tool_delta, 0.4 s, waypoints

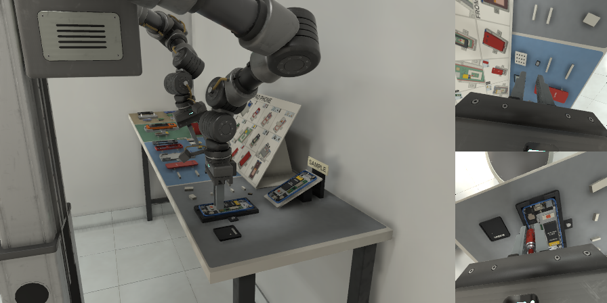R -25 388 816, 0 100 0, -27 0 96, 15. L -95 297 1141, 32 94 15, -90 35 -26, 22. Base. Camera 430, 0 29 96, 100 0 0

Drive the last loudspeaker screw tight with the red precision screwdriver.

R500500502500500507486 L500500500 B500500501
